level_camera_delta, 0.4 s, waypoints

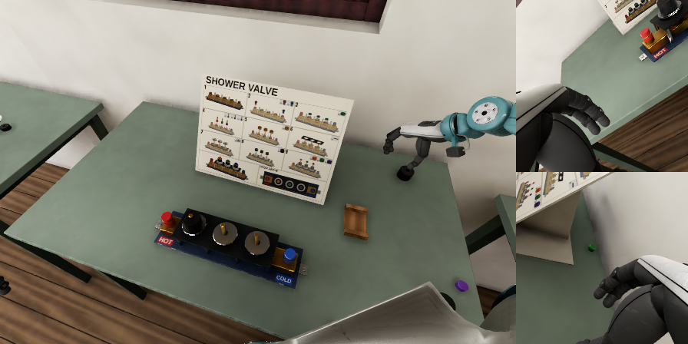R 390 490 466, -1 100 -1, -53 0 85, 55, tips 15 12 125, 24 82 126, 6 81 125. L -466 466 86, 0 100 0, -13 0 -99, 56, tips 15 -11 124, 24 -82 126, 6 -83 125. Base. Head -19 50. Camera 621, 0 77 64, 100 0 0

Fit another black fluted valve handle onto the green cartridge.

R579560539501536499500t500500500i500500500m500500500 L500500500500500500499t501501500i500500500m500500500 B500500500
